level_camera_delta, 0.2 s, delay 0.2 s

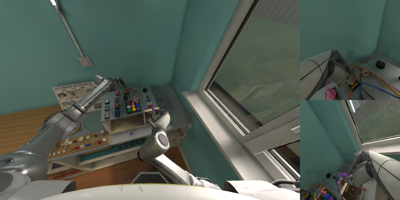R 30 495 342, -43 50 75, 87 0 50, 1, tips 16 38 135, 17 62 135, 7 48 69, -11 46 61. L -213 588 651, 48 88 2, 0 3 -100, 0, tips 17 -40 135, 17 -61 137, 7 -49 68, -11 -46 60. Base. Head 0 49. Camera 1636, 0 75 66, 100 0 0

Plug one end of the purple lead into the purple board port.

R500501501500500500499t499509497i501492498m500500499r500500499 L500505500499500500500t503469486i507533484m500500501r500500500 B500500500 E499500
